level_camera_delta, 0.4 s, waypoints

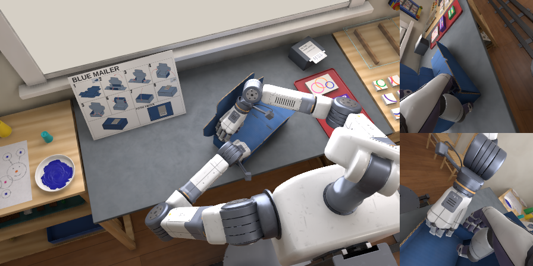R 122 1234 620, 0 100 3, -71 2 -70, 39, tips 15 21 125, 21 75 126, 4 74 126, -12 74 122, -28 76 109. L 140 1322 551, -26 96 6, -77 -16 -61, 3, tips 17 -40 122, 22 -59 124, 4 -57 123, -12 -57 119, -27 -60 108. Base. Camera 1349, 0 89 46, 100 0 0

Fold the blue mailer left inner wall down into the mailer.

R503497503500504500499t500500500i500499500m500500500r500500500l500500500 L498500501500505500497t500472486i499511496m501510495r500500500l500500500 B500500500
